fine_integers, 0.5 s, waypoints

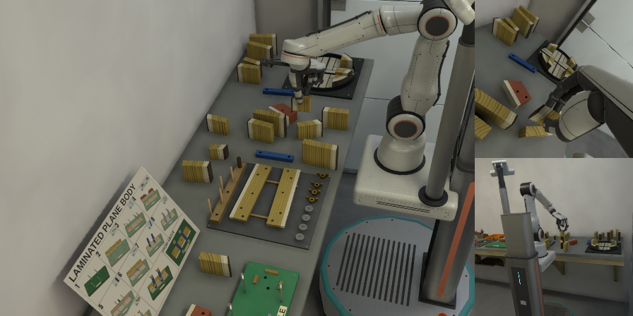R 428 -102 1040, -1 2 -100, -1 -100 -2, 21, tips 21 44 176, 34 86 178, 9 87 178, -15 61 79, -31 60 73. Base. Camera 51 1382 2164, 30 -67 -68, -94 -32 -9
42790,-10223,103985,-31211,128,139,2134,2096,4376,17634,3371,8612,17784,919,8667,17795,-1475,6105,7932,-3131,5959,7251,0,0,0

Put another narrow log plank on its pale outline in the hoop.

46776,-30514,104328,-31411,169,15,663,2226,5660,17304,3269,8011,17595,829,8192,17562,-1511,6159,7886,-3063,5949,7259,-7,6,4
